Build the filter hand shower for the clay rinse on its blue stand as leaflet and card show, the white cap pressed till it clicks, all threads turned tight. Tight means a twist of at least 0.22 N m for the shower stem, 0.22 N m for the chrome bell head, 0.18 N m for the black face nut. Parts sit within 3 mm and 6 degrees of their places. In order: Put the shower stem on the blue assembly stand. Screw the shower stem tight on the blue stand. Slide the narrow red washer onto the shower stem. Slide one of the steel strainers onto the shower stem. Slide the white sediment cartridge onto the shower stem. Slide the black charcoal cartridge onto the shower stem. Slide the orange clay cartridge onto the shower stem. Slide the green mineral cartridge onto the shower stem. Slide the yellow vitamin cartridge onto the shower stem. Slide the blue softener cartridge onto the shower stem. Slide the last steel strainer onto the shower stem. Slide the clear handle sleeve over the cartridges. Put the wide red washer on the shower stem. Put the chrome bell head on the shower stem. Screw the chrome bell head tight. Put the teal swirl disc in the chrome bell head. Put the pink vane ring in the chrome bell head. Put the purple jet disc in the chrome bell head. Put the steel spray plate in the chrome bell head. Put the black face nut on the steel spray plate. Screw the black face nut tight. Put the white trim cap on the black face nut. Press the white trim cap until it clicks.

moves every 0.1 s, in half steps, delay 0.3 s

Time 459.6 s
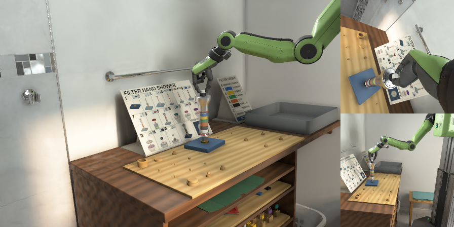C512 R530541559505596527401500516008t515530625i515562626m507544567r490542559e620506521

Rt500496500i500504500
Rt500494500i499507500m500500502r500499502
R500500500t500497500m500499503r500499504
Ri500503499m500499504r500499505
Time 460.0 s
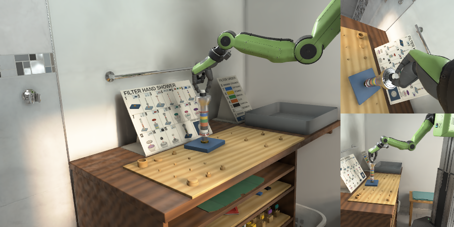C512 R530541559505596527401500516010t515529625i515563626m507544567r490542559e620506521

Rm499499504r500500505
hold
R500490500m499500502r500500502
R500476500499504502500m500500502
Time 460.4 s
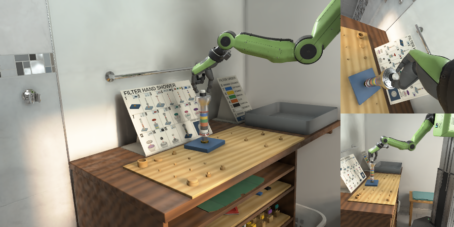C512 R530541559505596527401500516018t515524625i515570626m507543569r490541561e620506521

R505472498493510505500m500501502
R512484495488520510500i500499500
R519496494481528515500
R521500494479534521500
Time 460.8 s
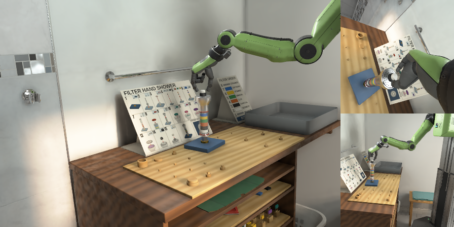C512 R530539559504596527401500517017t515524625i515570625m506543573r490540565e620505522

R522504495480532522500
R521504494483526521500
R515508496488520516500
R508516497493510510500
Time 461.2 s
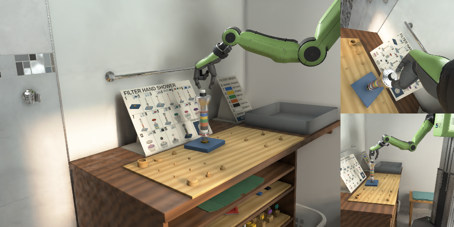C512 R533537557498599515407493536017t515524625i515569625m506544574r490540566e625508522

R503524499
R501526498
R503534499
R503540499
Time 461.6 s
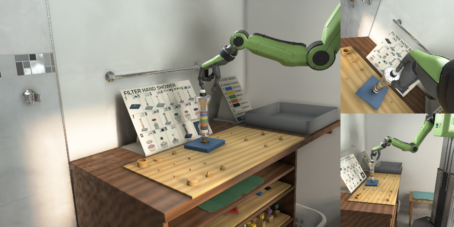C512 R536538556489599507414487550017t515524625i515569625m506544574r490540566e631511521

R500542500
Ri500501501
hold
Ri500501502
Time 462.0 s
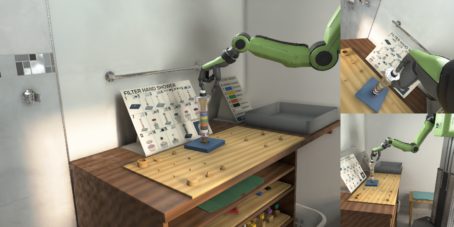C512 R536540556484598508415482549017t515524625i515569624m506544574r490540566e632512521

hold
R503532499i500502502
R503518499
R497504501
R492492503500496487500
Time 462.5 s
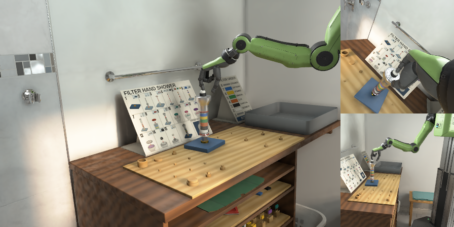C512 R535540556483598509415481549017t515524625i515568625m506544574r490540566e633512521

R487486503506488483500
R483486503512480479500
R481492502517472479500i500499499
R480494504520468478500
